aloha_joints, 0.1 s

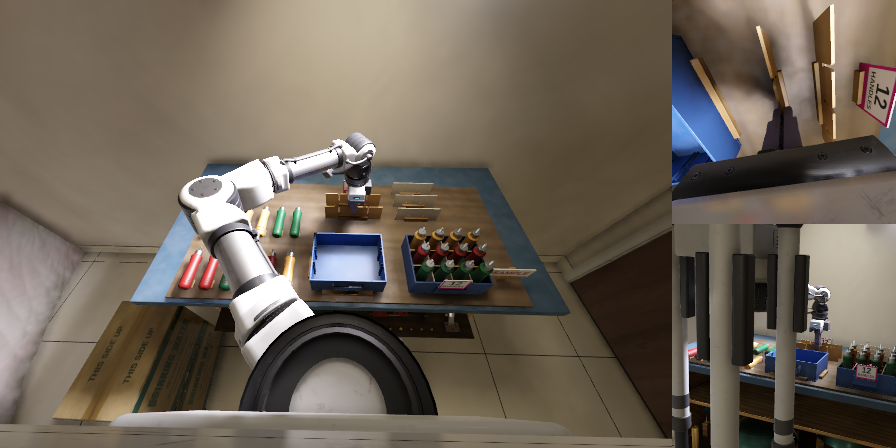R joints -44 89 96 99 -88 -84 35, 756 -49 863, 0 0 -100, 100 -1 0, 2. Torso joints 657. Base. Camera 245 1 1441, 61 1 -79, 2 -100 0
[-0.770, 1.550, 1.681, 1.729, -1.536, -1.465, 0.613, 0.02, 0.657, 0.000, 0.000, 0.000]

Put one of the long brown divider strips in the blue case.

[-0.777, 1.573, 1.648, 1.740, -1.562, -1.495, 0.612, 0.00, 0.657, 0.000, 0.000, 0.000]
